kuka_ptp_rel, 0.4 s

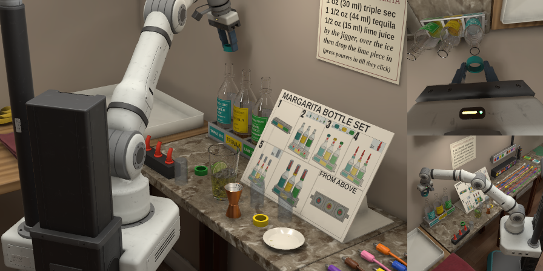R joints 2 42 49 -10 74 36, 780 -62 333, 24 -17 -96, 60 80 1, 40. Torso joints 498. Base. Camera -1195 -640 865, 88 30 -38, 32 -95 0

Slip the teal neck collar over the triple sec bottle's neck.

PTP_REL {A1 1.59, A2 6.15, A3 -7.54, A4 5.18, A5 7.86, A6 -2.65}
GRIP(35.2)
